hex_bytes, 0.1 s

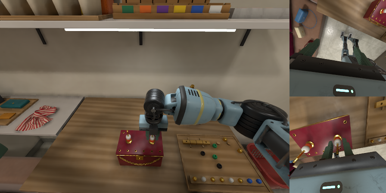R 34 463 305, 0 100 0, 100 0 -3, 31. L -326 203 97, 0 100 0, 99 0 12, 110. Base. Head -7 37. Camera 1408, 0 60 80, 100 0 0

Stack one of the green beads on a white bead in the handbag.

80080179E800800800AD2800800800800800800000800800800800800
